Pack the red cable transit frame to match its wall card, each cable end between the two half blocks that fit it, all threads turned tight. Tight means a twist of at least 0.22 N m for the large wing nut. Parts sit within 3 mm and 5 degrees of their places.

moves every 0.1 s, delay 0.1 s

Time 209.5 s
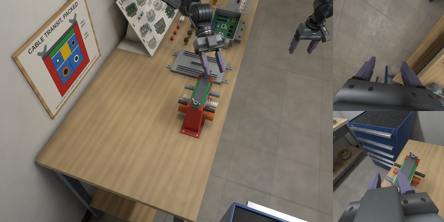C554 R542669414523561424404500471046e464626513 L646694469500600500400500503070e665584528

R488505509529504509500
R488504513529515507500
R490501511526524505500
R494501510521530502500
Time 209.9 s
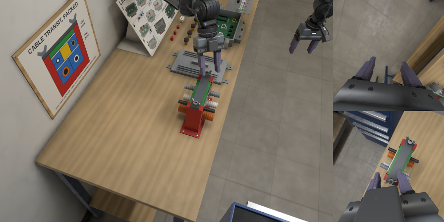C554 R537670418507592462401501484046e482633510 L646694469500600500400500503070e665584528

R497502508518534500500e517503474
R499503507516536498500e520503480
R502503505514535497500e521503487
R502504505512534495500e521502492
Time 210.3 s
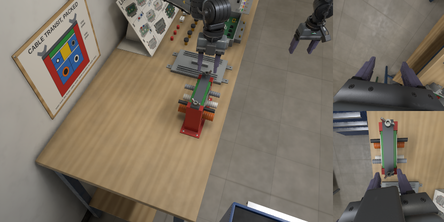C554 R536671421496599487406501534046e491634501 L646694469500600500400500503070e665584528

R501508503509528495500e518502497
R501514502506517497500e513501502
R501513501503508499500
R501506500501503499500
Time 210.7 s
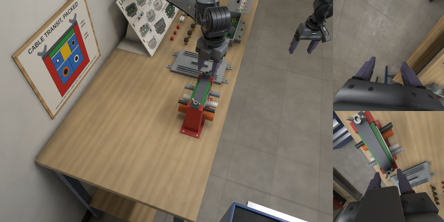C554 R537675422500600500424500565046e497634501 L646694469500600500400500503070e665584528

hold
hold
hold
R493502493
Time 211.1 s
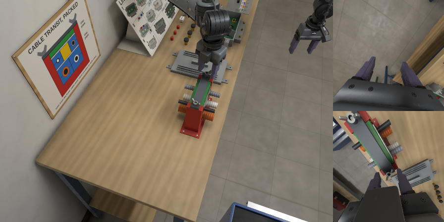C554 R537676422500600500425500566046e497634501 L646694469500600500400500503070e665584528

R486503488
R478502495
R474501507
R478501516
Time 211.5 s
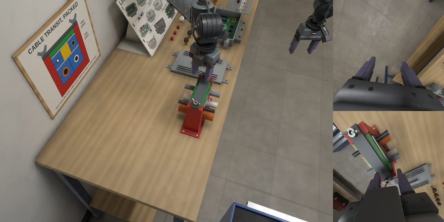C554 R528677421500600500425500566046e496634504 L646694469500600500400500503070e665584528

R489500520
R508501527
R523501531
R527501520
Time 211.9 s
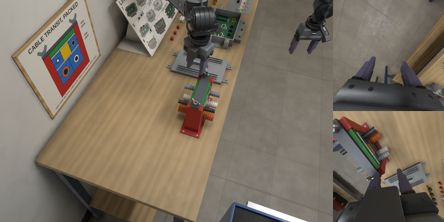C554 R528677430500600500425500566046e493634511 L646694469500600500400500503070e665584528

R523500502
R517499487
R511499480
R494500472499500500500
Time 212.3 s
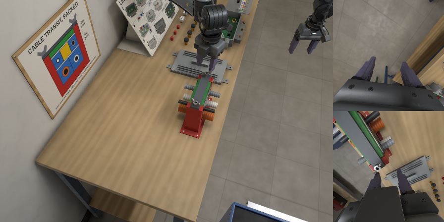C554 R537677430500600500425500566046e493634508 L646694469500600500400500503070e665584528

R478500468
R472500480
R476500498500500500500
R483501512
